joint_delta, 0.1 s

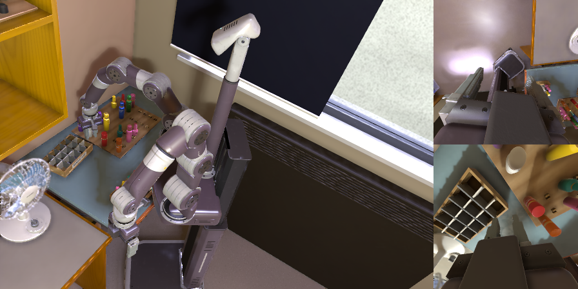R joints 27 43 32 78 0 27 32, 438 -382 117, 0 0 -100, -86 -50 0, 30. L joints 37 -9 14 132 0 42 -2, 251 332 355, 1 0 -100, 59 -81 0, 94. Torso joints 839. Base. Camera 247 931 1426, -24 -69 -69, -97 12 21

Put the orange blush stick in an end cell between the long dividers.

R543420551599519432674507 L500501500499501500500500 B500500500
